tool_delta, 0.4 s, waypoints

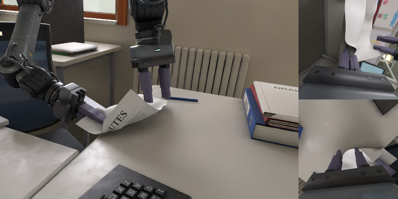R 33 188 518, 19 97 -15, -86 10 -50, 40. L -110 279 535, 89 36 -28, 34 -93 -11, 6. Base. Camera 291, 3 36 93, 100 -7 0

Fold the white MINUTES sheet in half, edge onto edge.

R500500500 L500498500500500500498 B500500500
